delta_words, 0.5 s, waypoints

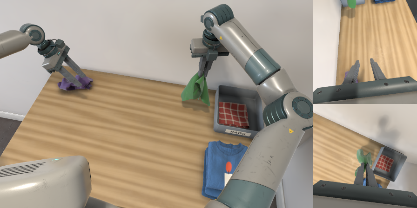R 200 675 634, 2 100 8, 100 -2 8, 8. L -316 780 683, 46 88 -5, -14 2 -99, 42. Base. Camera 961, 2 81 58, 100 -2 0

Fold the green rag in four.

R left 71 up 69 near 38 tipnear 2 ccw 21 tipright 1 close 4 L right 36 up 4 near 42 tipnear 4 cw 2 tipright 18 open 3 B500500500
